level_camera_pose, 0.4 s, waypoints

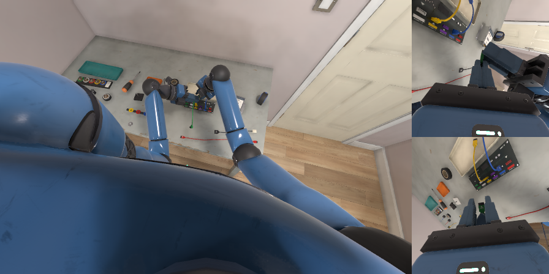R -28 614 504, -36 88 32, 65 48 -59, 23. L -51 613 474, 77 60 21, 61 -79 3, 4. Camera 797, 0 92 39, 100 0 0
R493654376464588532565548441023 L487653369577560521561421503004

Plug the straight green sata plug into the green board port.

R494650375464588532565548441044 L487653369577560521561421503000
